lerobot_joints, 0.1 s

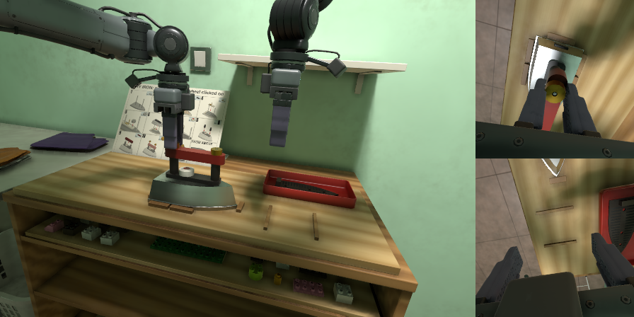R joints 58 43 -103 112 -65 -34 63, 298 -185 215, 0 0 -100, 100 3 0, 94. L joints -6 4 -26 96 -42 -88 -16, 316 62 163, 0 0 -100, 99 10 0, 26. Torso joints 730. Base. Camera -204 -221 321, 92 22 -31, 25 -97 7
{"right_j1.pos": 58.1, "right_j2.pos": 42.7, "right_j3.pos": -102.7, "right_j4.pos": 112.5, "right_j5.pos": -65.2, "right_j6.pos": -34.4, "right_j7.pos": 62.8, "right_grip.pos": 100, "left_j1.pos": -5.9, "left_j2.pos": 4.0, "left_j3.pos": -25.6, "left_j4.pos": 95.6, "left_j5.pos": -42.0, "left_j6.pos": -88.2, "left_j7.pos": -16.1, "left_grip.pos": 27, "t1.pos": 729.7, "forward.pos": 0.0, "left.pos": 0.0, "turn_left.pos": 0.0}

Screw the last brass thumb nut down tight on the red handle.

{"right_j1.pos": 58.1, "right_j2.pos": 42.8, "right_j3.pos": -102.6, "right_j4.pos": 112.5, "right_j5.pos": -65.3, "right_j6.pos": -34.4, "right_j7.pos": 62.8, "right_grip.pos": 100, "left_j1.pos": -4.9, "left_j2.pos": 3.7, "left_j3.pos": -24.9, "left_j4.pos": 94.6, "left_j5.pos": -48.5, "left_j6.pos": -88.2, "left_j7.pos": -20.7, "left_grip.pos": 0, "t1.pos": 729.3, "forward.pos": 0.0, "left.pos": -0.2, "turn_left.pos": 0.0}
